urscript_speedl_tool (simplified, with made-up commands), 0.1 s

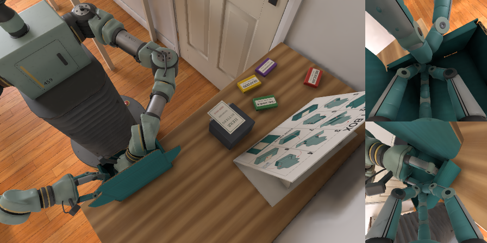R -312 733 144, 74 55 40, -48 84 -27, 4, tips 0 -14 148, 6 -5 143, -7 -5 143. L -276 788 133, -49 74 -46, -63 6 77, 0, tips 0 4 145, 6 -3 147, -2 -5 145. Base. Camera 804, -7 90 43, 100 7 0

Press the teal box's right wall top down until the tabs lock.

right: speedl(in_tool([0.018, -0.038, 0.021, 0.00, 0.00, 0.00]), a=5)
right: rq_move(255)
right: set_thumb([0.000, 0.000, 0.000])
right: set_index([0.015, 0.013, -0.006])
right: set_middle([0.000, 0.000, 0.000])
left: speedl(in_tool([-0.017, -0.023, -0.040, 0.00, 0.00, 0.00]), a=5)
left: rq_move(188)
left: set_thumb([0.000, 0.000, 0.000])
left: set_index([0.000, 0.000, 0.000])
left: set_middle([0.000, 0.000, 0.000])
set_base([0.000, 0.000, 0.00])
